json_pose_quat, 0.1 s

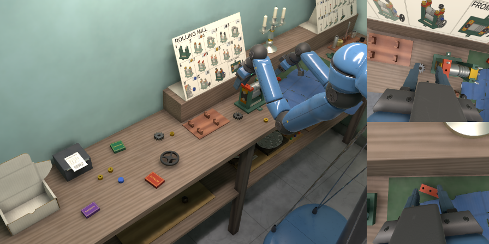R 662 -273 61, 52 4 -86, 15 -99 4, 46. L 609 89 179, 36 -2 -93, -1 -100 2, 42. Base. Camera -320 1221 1224, 57 -48 -67, -64 -77 1
{"right": {"position": [0.662, -0.273, 0.061], "rotation": [0.001, -0.960, -0.079, -0.269], "gripper": 0.046}, "left": {"position": [0.609, 0.089, 0.179], "rotation": [0.012, 0.983, -0.001, 0.181], "gripper": 0.042}, "base": [0.000, 0.000, 0.000]}

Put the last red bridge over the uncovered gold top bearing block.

{"right": {"position": [0.661, -0.275, 0.060], "rotation": [0.005, -0.959, -0.150, -0.242]}, "left": {"position": [0.610, 0.089, 0.178]}}
